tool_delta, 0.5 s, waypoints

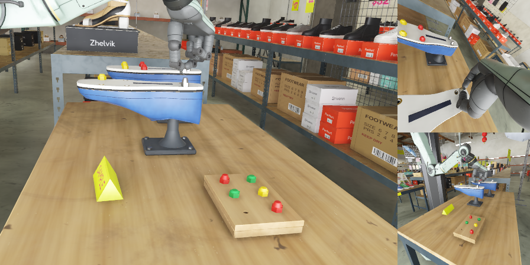R -23 111 858, 0 100 0, 54 0 84, 3, tips 22 39 129, 25 68 131, 8 53 79, -13 51 71. Base. Camera 297, 2 29 96, 100 -6 0

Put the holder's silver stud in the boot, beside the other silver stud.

R498501502497520500498t500503498i501497498m500499500r500500500 B500500500
